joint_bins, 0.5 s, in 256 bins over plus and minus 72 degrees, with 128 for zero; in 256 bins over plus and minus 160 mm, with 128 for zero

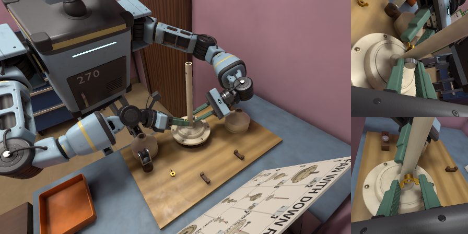R joints 87 23 -85 108 -149 34 9, 490 111 107, 40 80 -45, 89 -22 41, 32. L joints 93 39 -79 67 -38 89 -65, 505 166 107, -45 -79 -41, -83 20 53, 20. Torso joints 420. Base. Camera 854 -229 575, -58 48 -66, 69 72 -7

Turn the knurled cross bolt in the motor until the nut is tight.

141 129 120 114 202 112 113 0 111 152 145 171 112 79 67 25 129 128 128 128
